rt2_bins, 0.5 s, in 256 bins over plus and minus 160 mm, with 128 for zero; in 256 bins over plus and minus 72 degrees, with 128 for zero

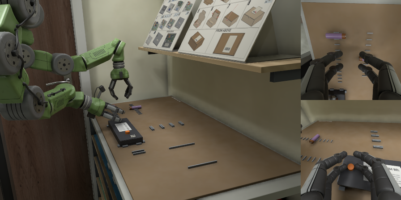R 402 100 920, 85 16 -50, 17 -98 -1, 14, tips 19 -16 146, 18 14 146, -18 17 146, -18 -18 146. L 468 346 944, 0 0 -100, 100 -1 0, 40, tips 18 28 146, 18 -28 147, -18 -28 147, -18 28 146. Base. Camera 183 -1042 1279, 29 92 -25, 95 -32 -5

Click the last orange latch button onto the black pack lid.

0 127 128 133 128 128 128 209 128 128 128 128 128 128 128 129 129 128 128 128 128 128 128 128 128 128 174 128 128 128 128 128 128 128 128 128 128 128 128 128 128 128
